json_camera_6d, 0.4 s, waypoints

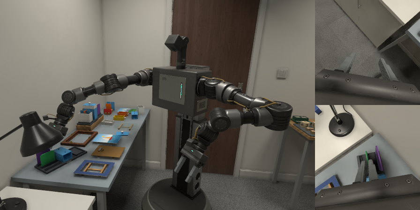R -583 221 1079, -32 91 -25, -86 -17 48, 8. L 107 294 846, -52 85 -6, -51 -25 82, 67. Base. Camera 1397, 3 -96 -28
{"right": {"position": [-0.583, 0.221, 1.079], "rotation": [-0.396, -0.370, -0.840, -0.861, -0.167, 0.480], "gripper": 0.008}, "left": {"position": [0.107, 0.294, 0.846], "rotation": [-0.686, -0.455, -0.568, -0.512, -0.252, 0.821], "gripper": 0.067}, "base": [0.000, 0.000, 0.000]}

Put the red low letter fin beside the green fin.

{"right": {"position": [-0.581, 0.153, 1.068], "rotation": [-0.403, -0.370, -0.837, -0.857, -0.168, 0.487], "gripper": 0.020}, "left": {"position": [0.107, 0.294, 0.846], "rotation": [-0.686, -0.455, -0.568, -0.512, -0.252, 0.821], "gripper": 0.067}, "base": [0.000, 0.000, 0.000]}
